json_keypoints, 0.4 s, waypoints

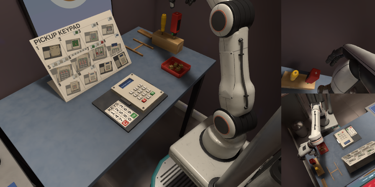R 619 -259 1152, 4 1 -100, -13 -99 -1, 83, tips 22 15 177, 34 119 178, 9 119 178, -14 57 94, -31 55 85. Base. Camera -52 531 1542, 54 -43 -73, -61 -79 1
{"arm": {"points": [614.9, -260.0, 1271.5, 626.1, -207.7, 1152.4, 612.3, -309.8, 1150.8], "thumb": [21.5, 14.7, 176.6], "index": [33.5, 119.0, 178.1], "middle": [9.4, 119.2, 177.5], "ring": [-13.9, 57.0, 94.0], "little": [-30.5, 55.5, 84.7]}, "base": [0.0, 0.0, 0.000]}

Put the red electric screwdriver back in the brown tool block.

{"arm": {"points": [589.7, -248.7, 1294.2, 600.5, -192.5, 1175.3, 585.8, -301.7, 1173.4], "thumb": [21.7, 10.8, 176.5], "index": [33.5, 122.0, 178.0], "middle": [9.3, 122.6, 177.7], "ring": [-13.9, 56.7, 94.3], "little": [-30.3, 55.5, 84.9]}, "base": [0.1, -0.1, 0.000]}
